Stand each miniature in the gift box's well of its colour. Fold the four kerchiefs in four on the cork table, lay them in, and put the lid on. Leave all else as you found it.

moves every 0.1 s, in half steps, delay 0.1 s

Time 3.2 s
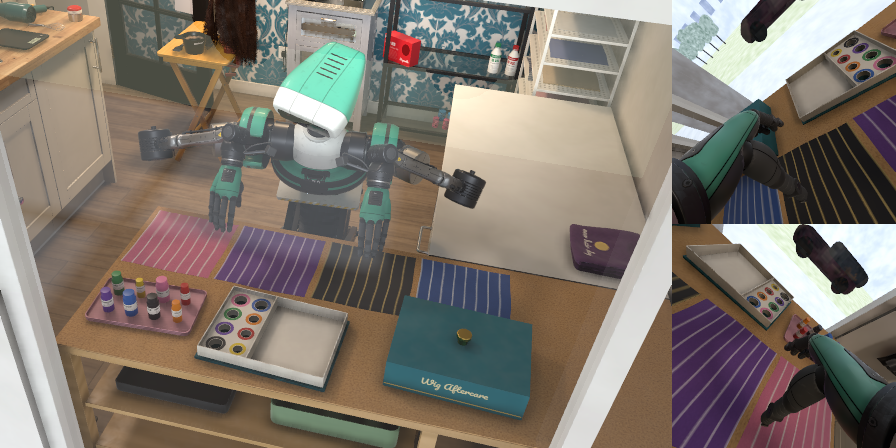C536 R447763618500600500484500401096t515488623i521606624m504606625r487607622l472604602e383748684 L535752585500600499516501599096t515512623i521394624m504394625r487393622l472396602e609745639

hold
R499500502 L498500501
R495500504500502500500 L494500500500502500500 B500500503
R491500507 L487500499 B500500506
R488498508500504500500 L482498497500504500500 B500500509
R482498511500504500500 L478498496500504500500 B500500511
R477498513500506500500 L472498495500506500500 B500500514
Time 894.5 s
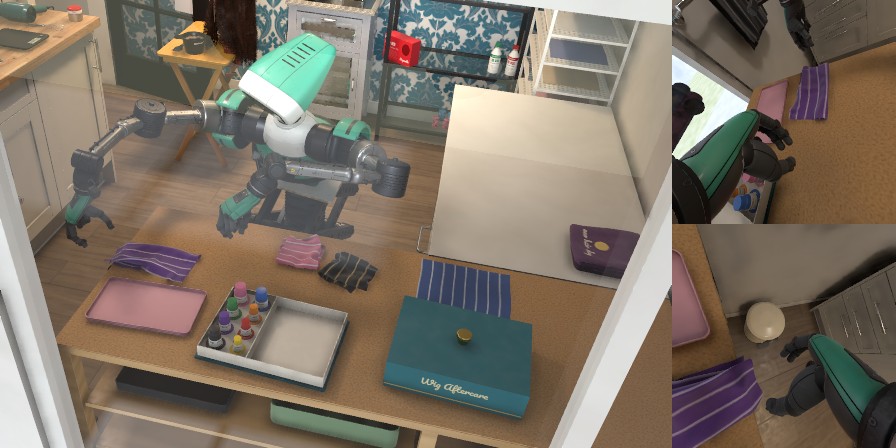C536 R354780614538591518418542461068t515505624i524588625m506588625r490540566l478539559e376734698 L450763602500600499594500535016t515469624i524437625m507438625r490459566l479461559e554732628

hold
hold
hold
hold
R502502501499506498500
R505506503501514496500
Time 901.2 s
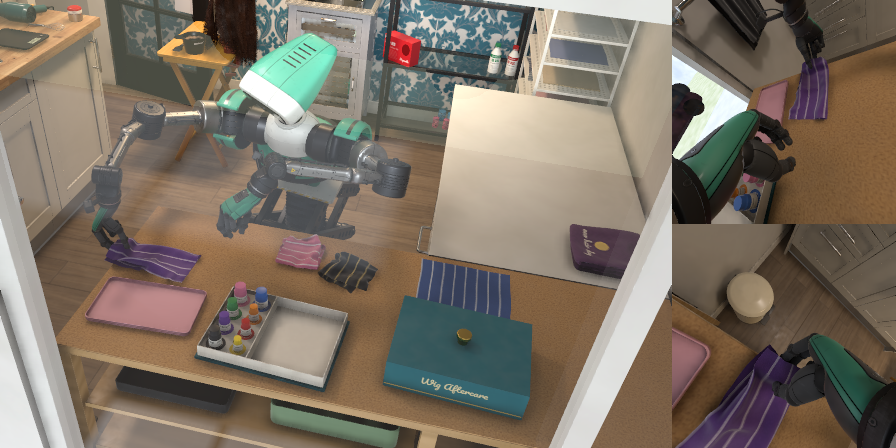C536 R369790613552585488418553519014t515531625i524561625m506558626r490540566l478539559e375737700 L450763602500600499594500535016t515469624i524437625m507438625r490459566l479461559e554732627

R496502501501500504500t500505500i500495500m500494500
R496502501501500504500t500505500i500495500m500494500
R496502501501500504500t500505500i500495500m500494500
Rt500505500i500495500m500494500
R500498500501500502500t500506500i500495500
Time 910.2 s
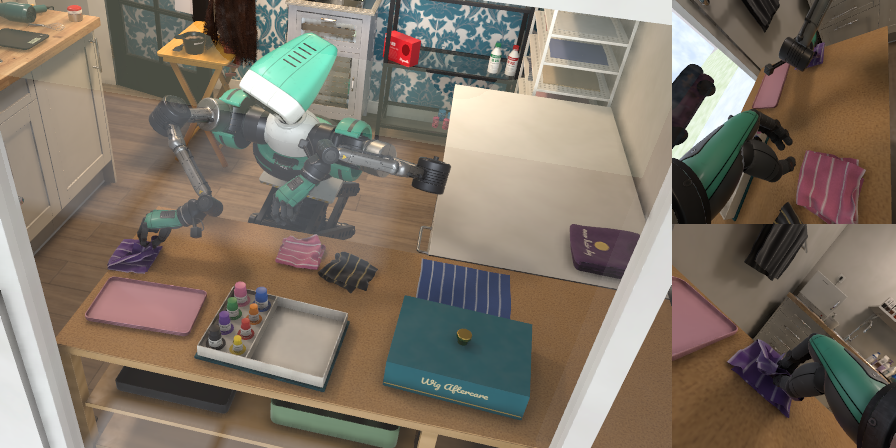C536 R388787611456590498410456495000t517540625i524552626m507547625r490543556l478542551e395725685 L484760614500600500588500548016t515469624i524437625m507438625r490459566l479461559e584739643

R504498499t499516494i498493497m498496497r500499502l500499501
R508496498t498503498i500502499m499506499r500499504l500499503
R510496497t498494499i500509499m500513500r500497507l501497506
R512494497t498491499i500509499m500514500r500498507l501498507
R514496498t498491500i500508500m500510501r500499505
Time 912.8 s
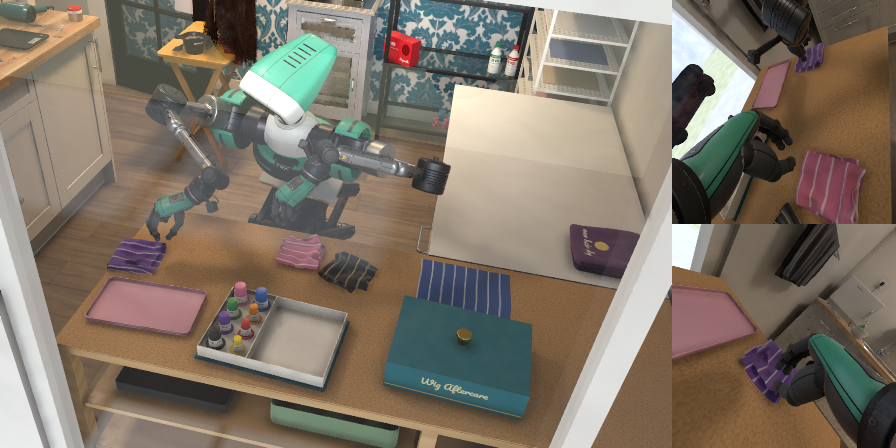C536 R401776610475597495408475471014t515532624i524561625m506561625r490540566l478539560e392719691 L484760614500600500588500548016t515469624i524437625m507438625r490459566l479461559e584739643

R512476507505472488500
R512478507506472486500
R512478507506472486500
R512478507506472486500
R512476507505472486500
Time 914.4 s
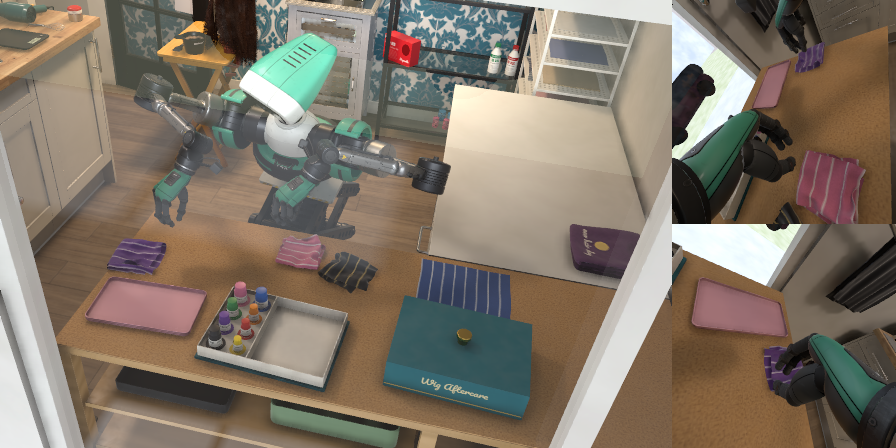C536 R408765614500600500430500428014t515532624i524561625m506561625r490540566l478539560e380717706 L484760614500600500588500548016t515469624i524437625m507438625r490459566l479461559e584739643

B502507527
B503511542
B504515555
B505518566
B505520573
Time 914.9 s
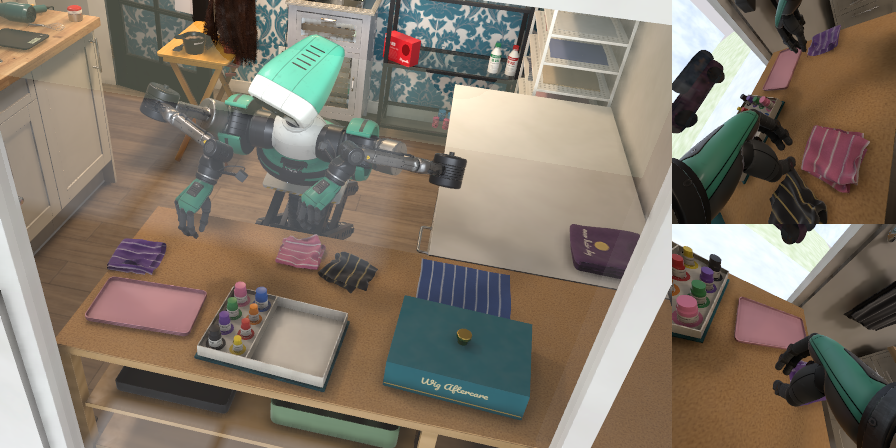C536 R429765600500600500440500420014t515532624i524561625m506561625r490540566l478539560e388717691 L505760611500600500581500559016t515469624i524437625m507438625r490459566l479461559e598739651

B505521578
B505522581
B505521580
B505520576
B504518569
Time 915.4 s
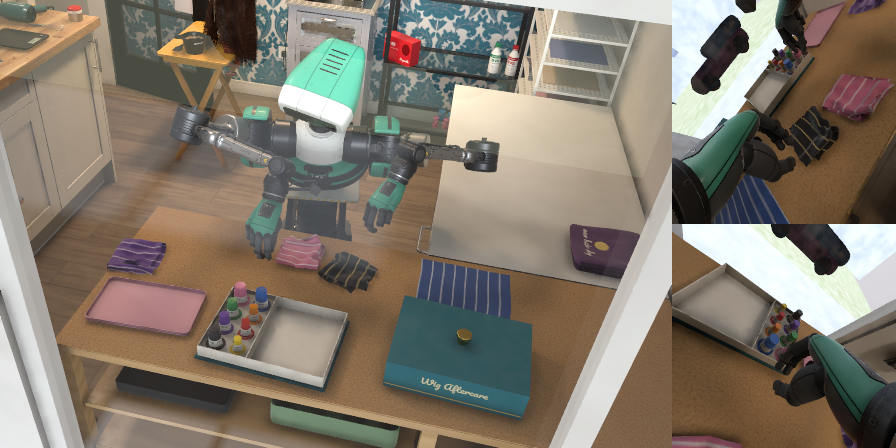C536 R479765582500600500464500407014t515532624i524561625m506561625r490540566l478539560e414717658 L549760612500600500562500578016t515469624i524437625m507438625r490459566l479461559e627739675

B504516559
B503512546
B503509532
B501505517
hold
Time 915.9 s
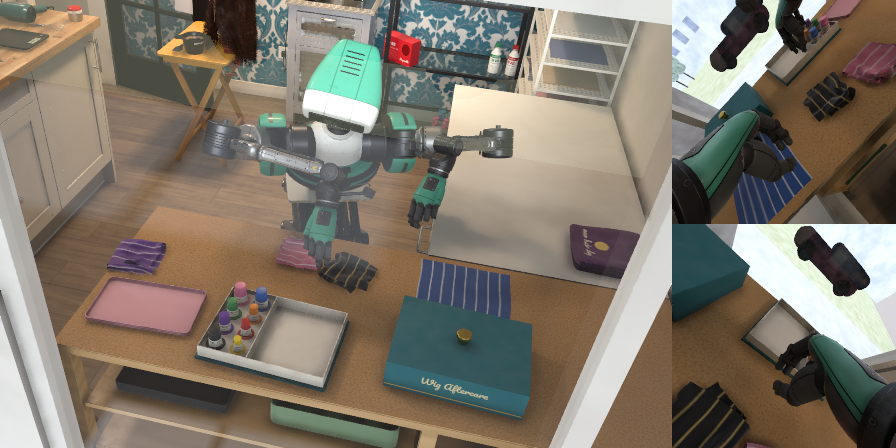C536 R512765577500600500480500402014t515532624i524561625m506561625r490540566l478539560e437717640 L576760619500600500548500588016t515469624i524437625m507438625r490459566l479461559e644739697

hold
hold
hold
hold
hold
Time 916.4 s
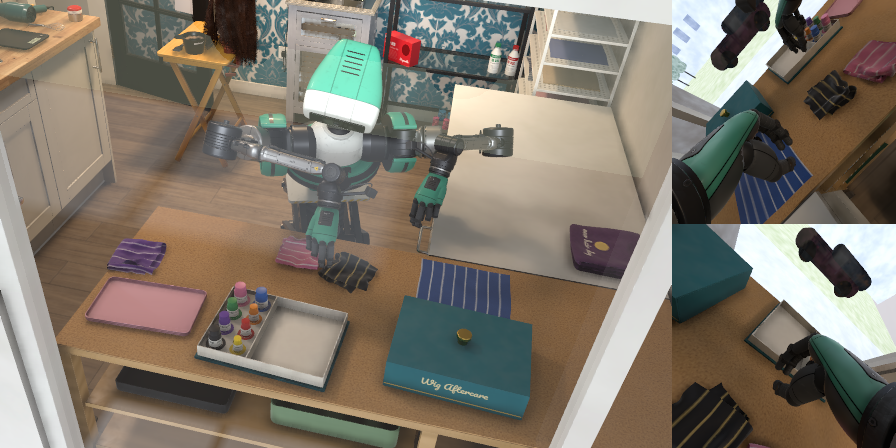C536 R512765577500600500480500402014t515532624i524561625m506561625r490540566l478539560e439717639 L576760619500600500548500588016t515469624i524437625m507438625r490459566l479461559e644739698

hold
R511502503t500495500i500505500m500505500 L510502493t500504500i500496500m500496500
R527504507500498500500t500490500i500511500m500511500 L522508483t500510500i500490500m500490500
R546508510t500485500i500515500m500515500 L538512471500498500500t500515500i500486500m500485500
R555510512500496500500t500487500i500513500m500513500 L546514464t500513500i500488500m500487500
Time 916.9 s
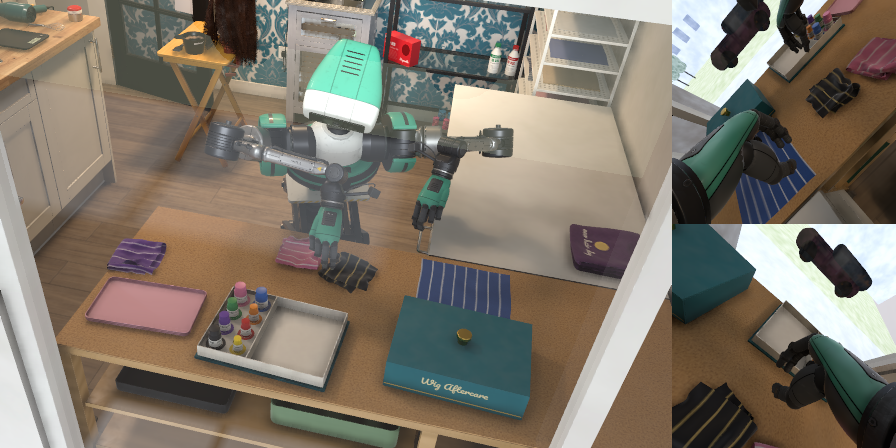C536 R515766578500600500481500402028t515525624i524569625m506569625r490540566l478539560e440717639 L578761617500600500548500588029t515475624i524431625m507431625r490459566l479461559e645740698

R560510513502496499500 L552516463500496500500
R560510513502496499500e547496489 L552516463i500497500
R560510513502496499500e549496490 L551516461
R560510513500496500500e548496493 L551514461500498500500
R560512513499496498500 L549516461500496500500
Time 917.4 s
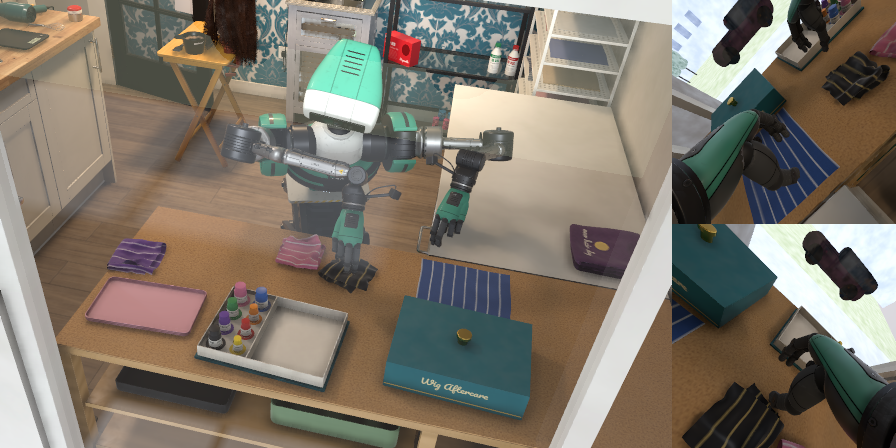C536 R530768581500600501484501401049t515515624i524579625m506579625r490540566l478539560e452716636 L591765607500600500546500589050t515486624i524421626m507420625r490459566l479461559e645742698

R560510513499496498500 L549516461
R560512513 L550516463
R560510513502496499500 L550514463499498498500
R561510512 L549514461
R560510513502496499500e550504501 L549516461500496500500
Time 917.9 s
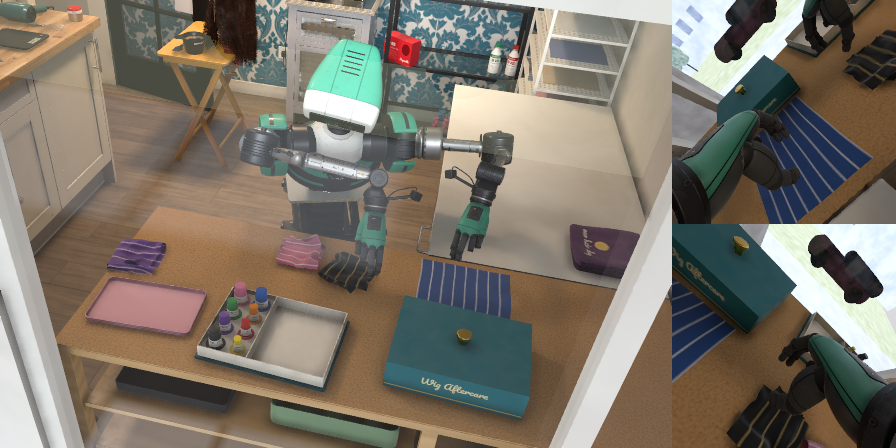C536 R545771584500600502487502401049t515515624i524579625m506579625r490540566l478539560e464718633 L604769598500600501544499590050t515486624i524421626m507420625r490459566l479461559e644743695

R560512513499496498500e552504502 L549516461
R560510513499496498500e549504505 L552516463
R560510513500496500500 L550516463498498499500
R560510513500496500500 L549514461498496499500e492496479
R560512513500496500500e553532498 L549514461
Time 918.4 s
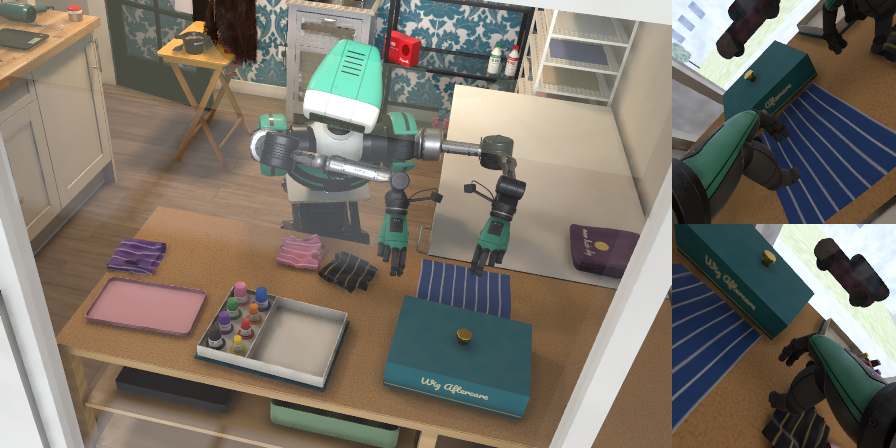C536 R561774587500600503490503400049t515515624i524579625m506579625r490540566l478539560e478719634 L616773588500600501542499591050t515486624i524421626m507420625r490459566l479461559e643744690

R560512513499496498500e548544493 L549514461
R557520509501496498500 L548524464500498500500
R553526504e546546500 L546528464500496500500
R543538498500498500500e541558497 L538540473
R533548493e534558497 L531548477
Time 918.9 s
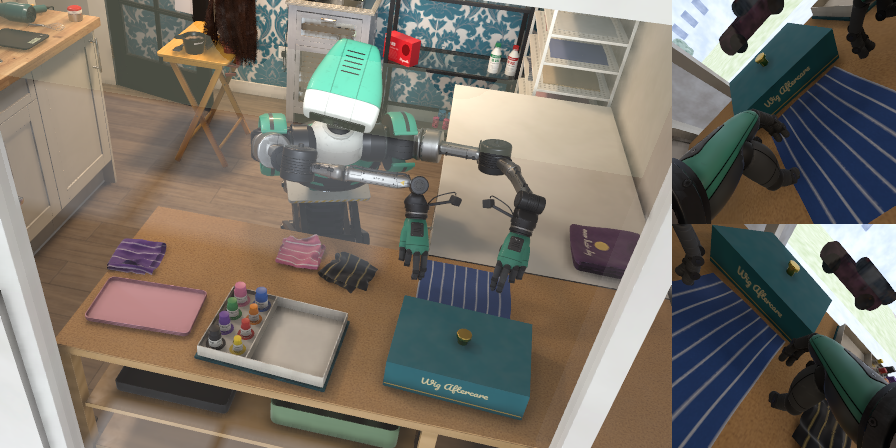C536 R575779590501600504493504400049t515515624i524579625m506579625r490540566l478539560e490729634 L628779578499600501540499592050t515486624i524421626m507420625r490459566l479461559e640744683

R523546487e527550499 L524548481
R518544489e516548500 L517544487499500498500
R510534491e512538499 L512532490
R507524494e506524500 L509524493
Re502512499 L503514497
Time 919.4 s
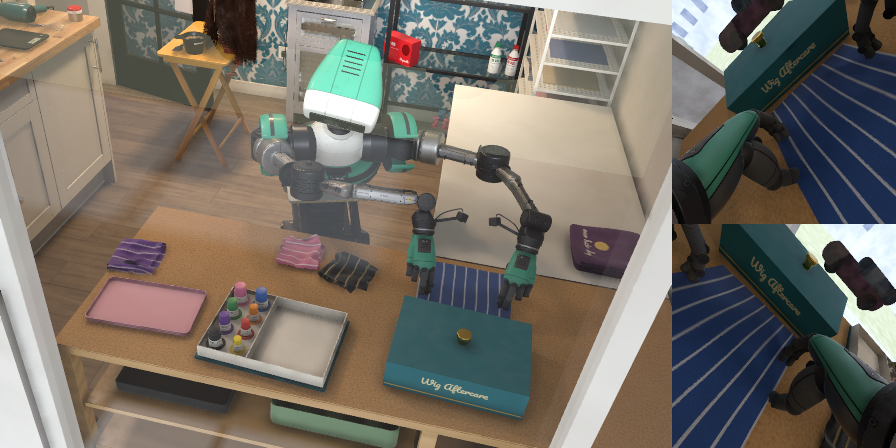C536 R580790587501600504494504400049t515515624i524579625m506579625r490540566l478539560e497741633 L633790574500600501540499592050t515486624i524421626m507420625r490459566l479461559e638747678

R502504499
hold
hold
hold
hold
R501504502 L500504500
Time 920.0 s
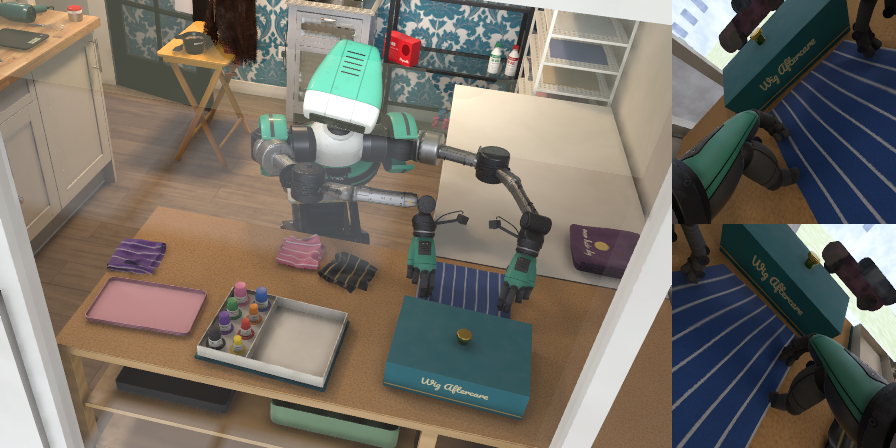C536 R580791587501600503494503400049t515515624i524579625m506579625r490540566l478539560e498743633 L633791574500600501540499592050t515486624i524421626m507420625r490459566l479461559e638748678

R501508502 L500508500
hold
hold
R498498501
hold
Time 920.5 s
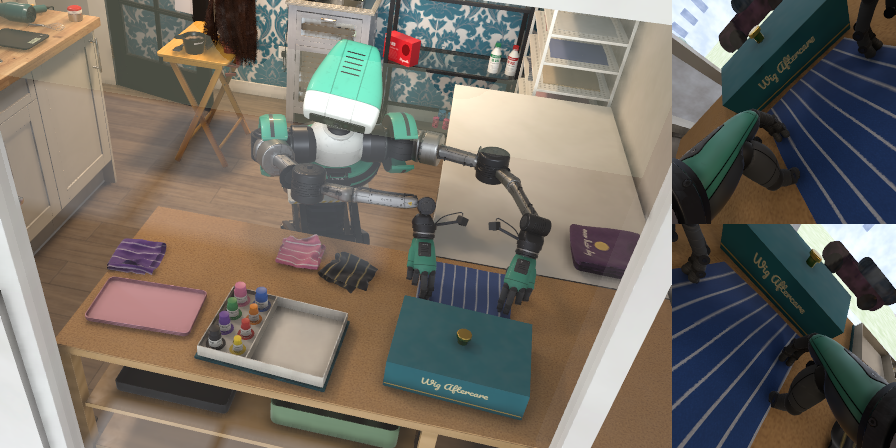C536 R580792587501600503494504400049t515515624i524579625m506579625r490540566l478539560e498744633 L633792574500600501540499592050t515486624i524421626m507420625r490459566l479461559e638748678

hold
L500500500
L501502502
hold
hold
R500500500
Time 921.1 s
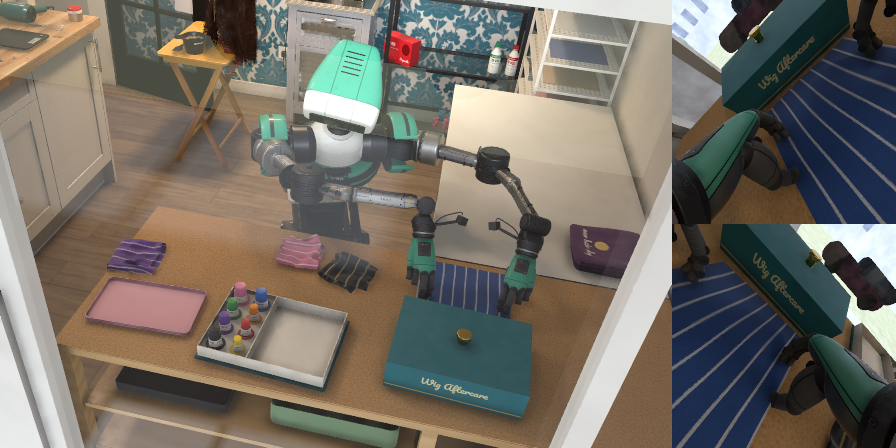C536 R580792587501600503494503400049t515515624i524579625m506579625r490540566l478539560e497744633 L633792574500600501540499592050t515486624i524421626m507420625r490459566l479461559e638749678

Lm499501500
hold
R501500502t500506500i500495500m500495500 Lt500493500i500506500m500505500
R501500504t500512500i500489500m500489500 L501500504t500488500i500511500m500511500
R502500506t500512500i500488500m500488500 L502500508t500488500i500512500m500512500
R502498508t501500500i499500500m500499500 L503502510t500491500i500506500m500512500
R502498508t501504499i499499499m500498499r500500499l501500499 L502502508t500497500i500505500m500505500
R502498508t500502500i500496500m500496500r500500499l501500500 L500502508t500501500i500503500m500501500
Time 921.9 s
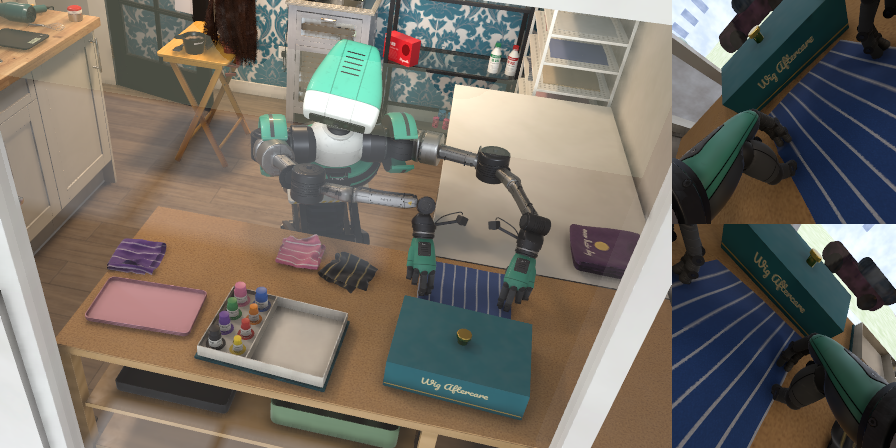C536 R580793588501600503494503400028t515525624i524569625m506569625r490540566l478539560e498744633 L634792575500600501540499592027t515473624i524432626m506431625r490459566l479461559e639749679

R502500508t500502500i501496500m500496500r499500500 L500502508t500496499i499505499m500503499r500500499l500500499
R502500508t500502501i500497501m500497501r500500501 L502502508t501490497i499508498m500506498r500500497l501500498
R502500508t500501500i499500500m500499500 L502502508t501487497i499509498m500507498l501500497
R502500508t500506499i499497499m500497499r500500499l500501499 L502502508t500502501i500501500m500499501r500501501l500500501
Rt500499500i500499500m500499500r500500499l500501500 L500500508t500501501i501500500m500500501r500500501l500500501
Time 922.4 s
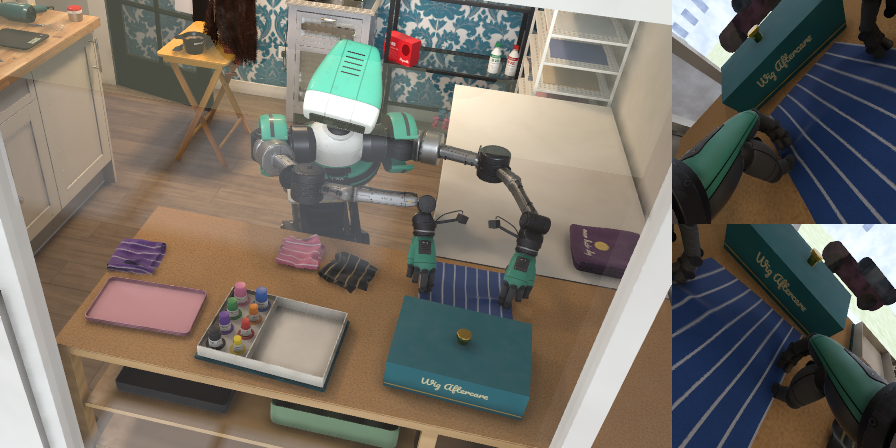C536 R581793589501600503494503400023t515527624i523566626m506566625r490540566l479539560e498744633 L634793577500600501540499592011t516464622i523439625m506437624r490459564l479461557e639749681

Rt500503500i500498500m500498500l500500499 Lt500498500i500502500m500502500r500499498l500499499
Rt500499501i501500501m500501501r500500501l500500501 Lt500497499m500502499r500500497
Rt500503500i500499500m500498500r500500501l500499500 Lt500499500i500502500m500502500r500500497l501500497
Rt500499500i501500500m500501500 Lt499502501i500501500r500500497l500499498
Lt499503501m500500501r500499499
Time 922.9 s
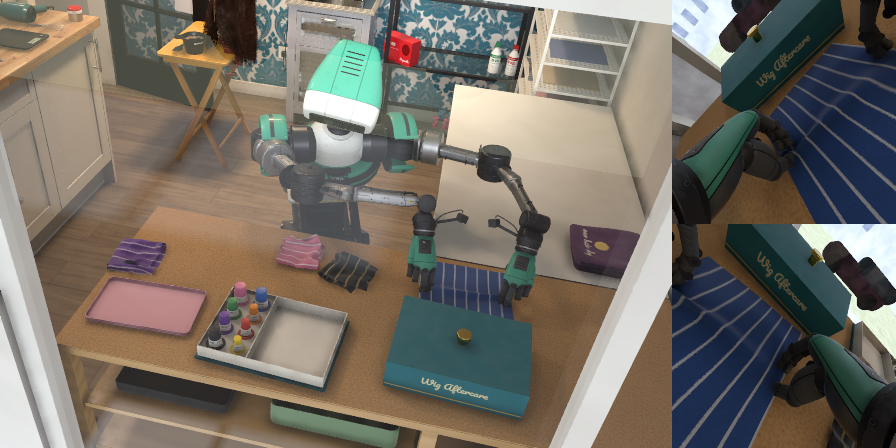C536 R581793590501600503494503400019t515530624i523564625m506564625r490540566l479539560e498744633 L634793578500600501540499592010t516464623i524440625m506438624r490459562l479460556e640749682

Ri500501500 L500502500l500500501
Lt500505501i500495501m500497501r500500504l500500503
R501496502 Lt500505501i500494501m500496501r499500504
R500494500 Lr500500502l500500502
R500492500 Li500494500m500496500r500500502
Lm500496501l500500501
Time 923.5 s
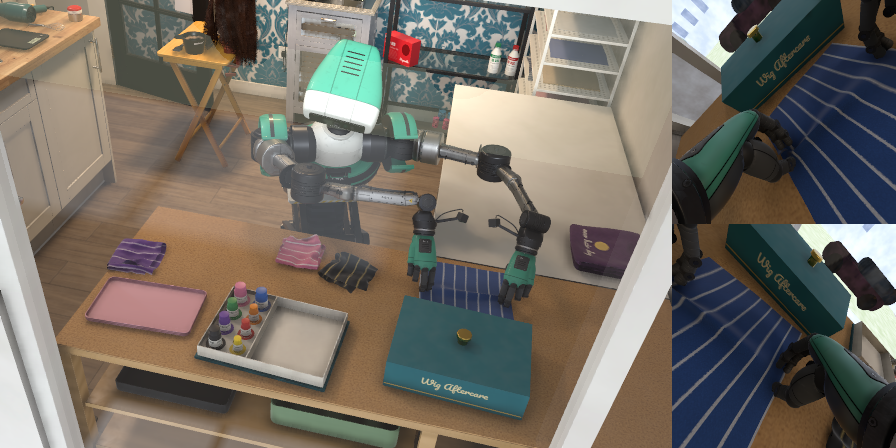C536 R581792590501600503494503400021t515529624i524565625m506565625r490540566l479539559e498744633 L634792578500600501540499592018t515470624i523437625m506436625r490459564l478460558e640749682

Li501495500m500497501l500500501
Lr500501501
Lt500501500l501501501
Rt500496500i500504500m500504500 Lt500496500i500502501m500502501
R501500498504500499500t500490500i500510500m500510500 L500502500t500495500i500503501m500504501
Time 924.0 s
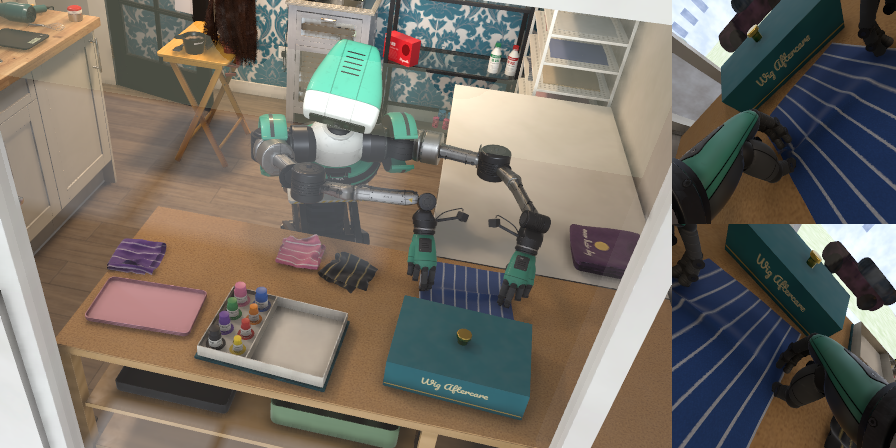C536 R581791590501600503494503400021t515529624i524565625m506565625r490540566l479539559e498743633 L634792578500600501540499592022t515471624i524433625m506435625r490460566l479461559e640749682

R503500495506500498500t500486500i500514500m500514500 L501502504t500495500i500504500m500504500
R504500493 Lt500495500i500507500m500506500
R505498495i500505500 L502504508t500495500i500507500m500504500
R505498495 L502504508t500495500i500506500m500501500
R505498495 L502504508t500495499i500507499
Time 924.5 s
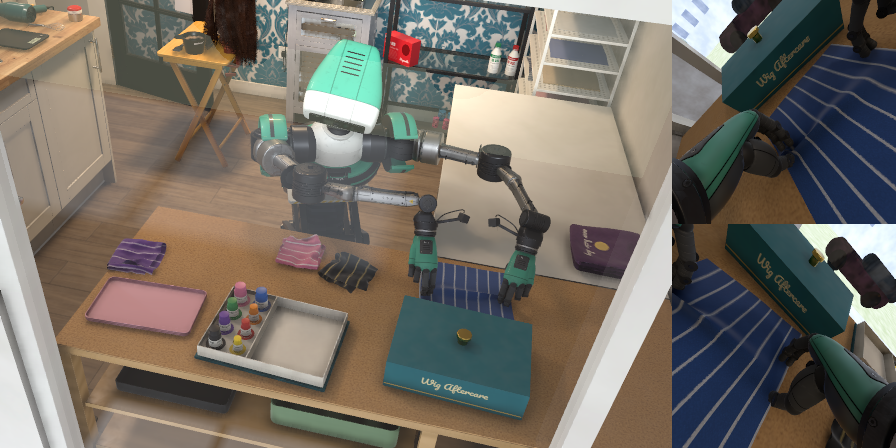C536 R581792589501600506494506400050t515515624i524579625m506579625r490540566l479539559e499744634 L634792578500600501540499592008t515463625i524440626m506439626r490460566l479461560e640749682

R505498495 Lt500495500i499508499
R505498495 Lt500495500i499508499
R505498495 Lt500495500i499506499
Lt500493499i500506499
R501500498 Lt501498499i500506499
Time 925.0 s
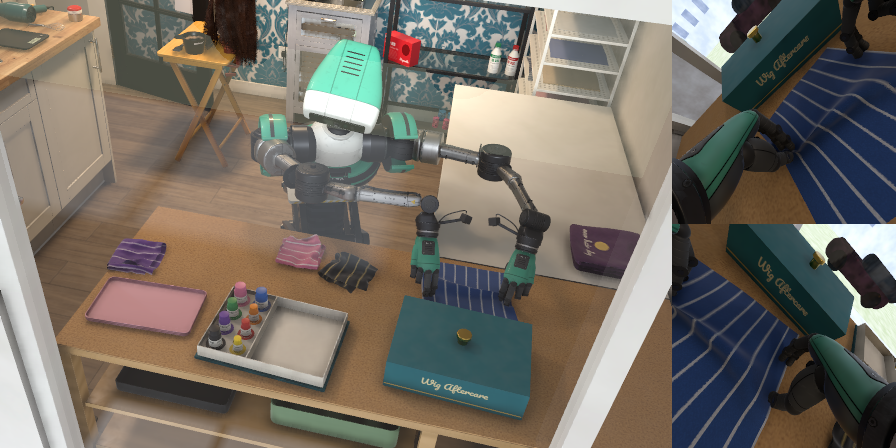C536 R583791588502600506494506400050t515514624i524579625m506580625r490540566l479539559e500744635 L634792579500600501540499592003t514460625i524447626m506437626r490460566l479461560e641749683

Lt502495498i499503499m500503499
Lt502490497i498504498m500505498r500500499l500500499
Lt503485495i497506497m500507497r500500497l500500497
Lt503483494i498506497m499507497
Lt504483494r500500497l501500497
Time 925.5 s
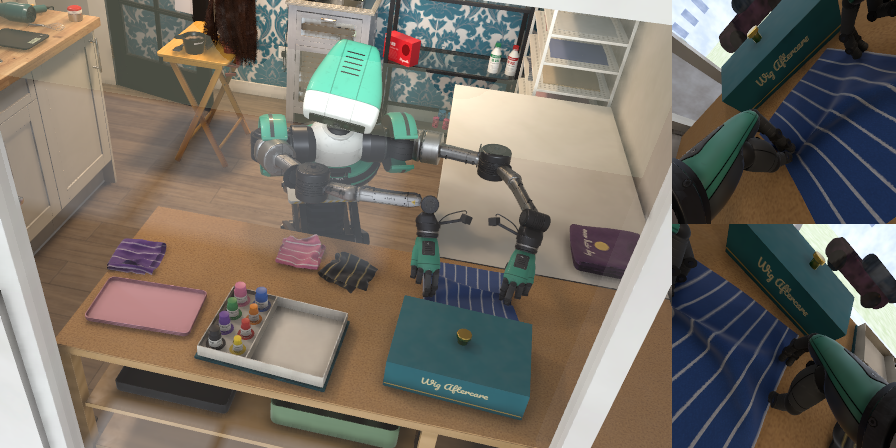C536 R583791588502600506494506400050t515514624i524579625m506580625r490540566l479539559e501744635 L634792579500600501540499592000t512460625i524450626m507441624r490460564l479461558e641749683

Lr500500497l501499498
Lr500500497l501499498
R500502500 Lr500500497l500500498
R500506500 Lr500500497l500500498
Ll500500498
Lr500499498l500499498
